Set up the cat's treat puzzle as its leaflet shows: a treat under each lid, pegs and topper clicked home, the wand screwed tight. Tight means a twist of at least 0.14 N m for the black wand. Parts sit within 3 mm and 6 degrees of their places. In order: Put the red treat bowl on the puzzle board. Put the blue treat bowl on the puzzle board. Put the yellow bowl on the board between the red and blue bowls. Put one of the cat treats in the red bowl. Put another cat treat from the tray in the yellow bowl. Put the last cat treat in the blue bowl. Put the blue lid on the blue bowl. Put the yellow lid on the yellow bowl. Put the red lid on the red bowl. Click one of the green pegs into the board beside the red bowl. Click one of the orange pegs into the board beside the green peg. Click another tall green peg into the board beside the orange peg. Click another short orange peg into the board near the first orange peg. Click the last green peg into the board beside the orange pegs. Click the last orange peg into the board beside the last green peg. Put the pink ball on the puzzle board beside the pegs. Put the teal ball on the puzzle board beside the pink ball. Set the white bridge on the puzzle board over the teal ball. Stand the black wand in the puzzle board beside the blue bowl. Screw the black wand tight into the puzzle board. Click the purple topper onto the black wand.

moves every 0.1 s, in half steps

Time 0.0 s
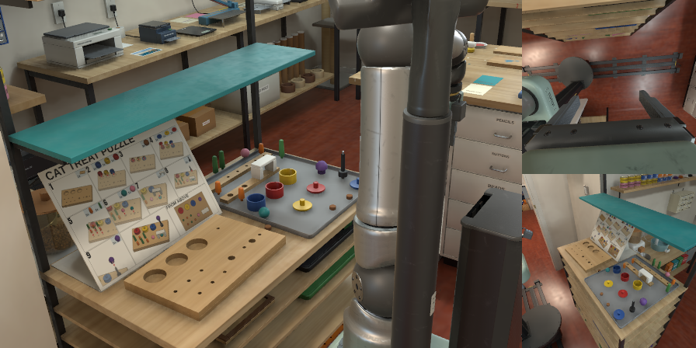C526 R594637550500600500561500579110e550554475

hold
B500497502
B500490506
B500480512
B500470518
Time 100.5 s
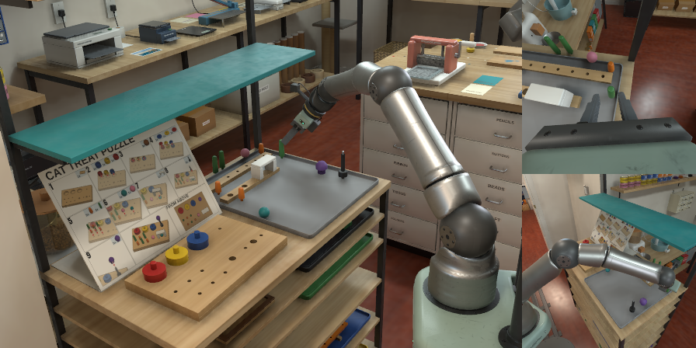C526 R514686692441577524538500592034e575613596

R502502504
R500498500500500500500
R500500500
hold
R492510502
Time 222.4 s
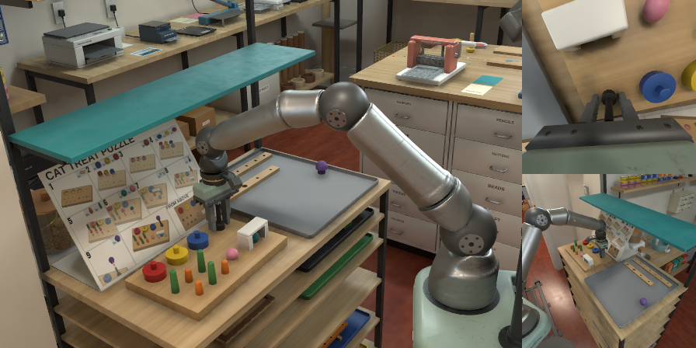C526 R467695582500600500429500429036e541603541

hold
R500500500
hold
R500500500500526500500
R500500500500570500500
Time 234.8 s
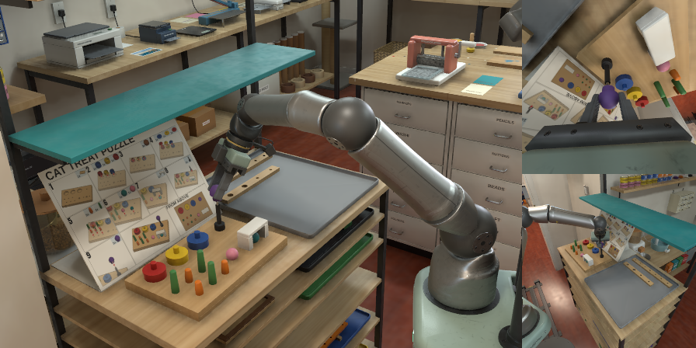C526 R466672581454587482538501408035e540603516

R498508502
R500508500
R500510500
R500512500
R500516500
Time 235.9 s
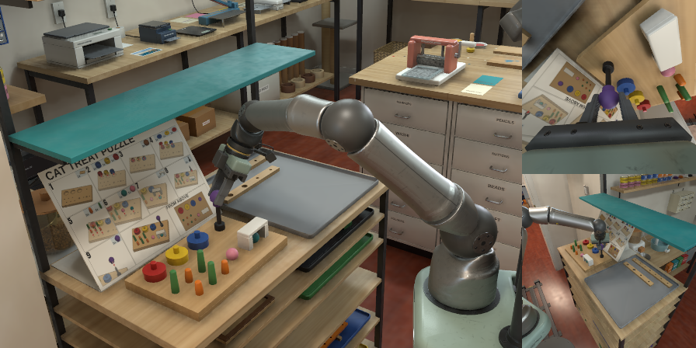C526 R466676581453586483538503408035e539603516

R500500500
R500498502
hold
hold
R500498502502500500515
R500498502502500500511
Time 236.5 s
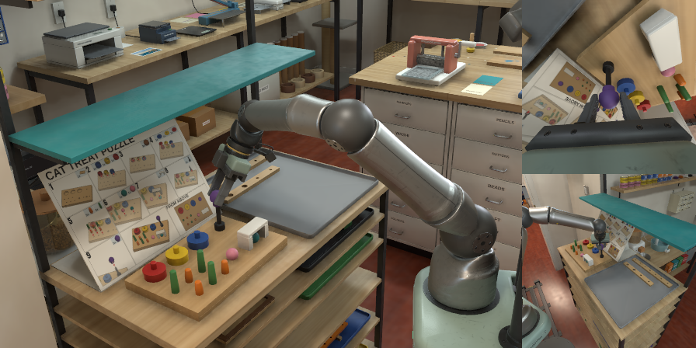C526 R466675581453587483538503408048e540603516

hold
hold
R502490500
R506472500e506494496
R518460497
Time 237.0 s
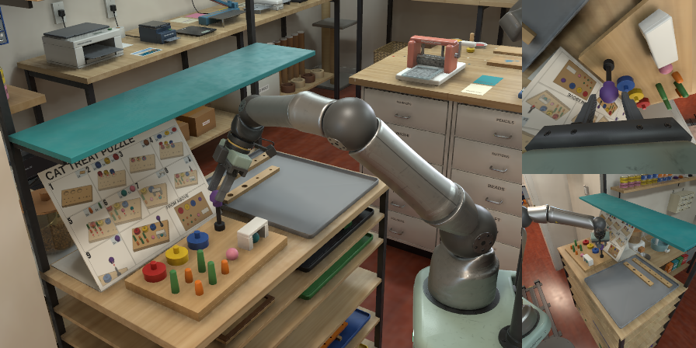C526 R467671581453587484538504408046e540602516

R533456489
R547452484
R555452476
R559454475e559464475
R557458475e557468475
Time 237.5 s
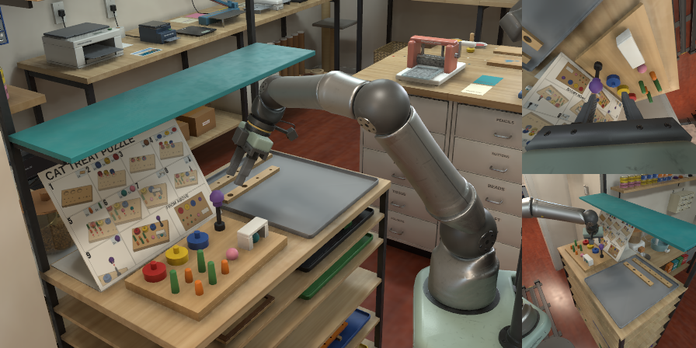C526 R481659576452587484538504408046e554593510

R551464474500500498534
R545470478
R531482485
R512492495
hold
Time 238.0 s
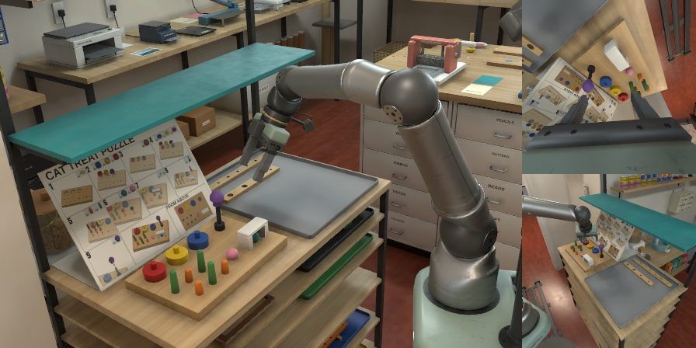C526 R489653572453587484538504408080e565587506

hold
hold
hold
hold
hold
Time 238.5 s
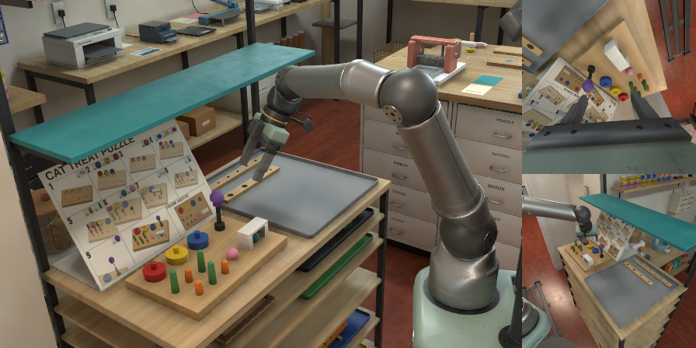C526 R489653572453587484538504408080e565587506

hold
hold
hold
hold
hold
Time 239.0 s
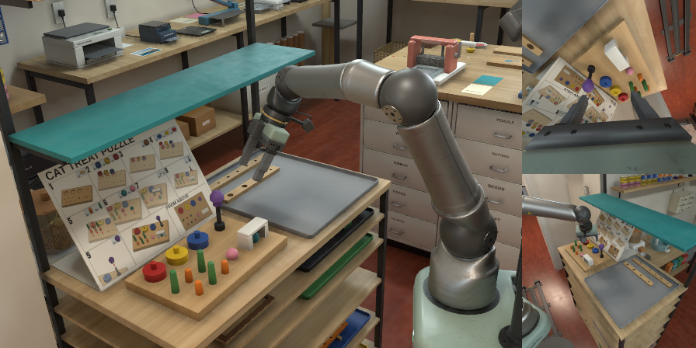C526 R489653572453587484538504408080e565587506

done
